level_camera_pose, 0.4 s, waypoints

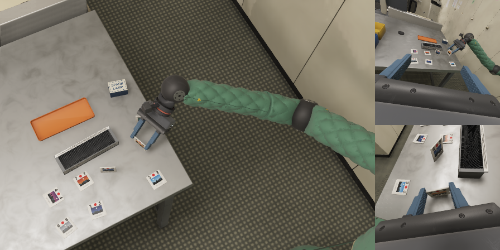R -24 1496 562, -48 65 -58, -77 0 64, 49. L -100 1290 65, -18 25 95, 97 -13 21, 110. Camera 2345, 8 92 38, 100 -8 0
R494874390452565442423500564049 L475822266482525595597487521110

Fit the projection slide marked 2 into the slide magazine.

R490867389452566442424500564044 L475822266482525595597488521110
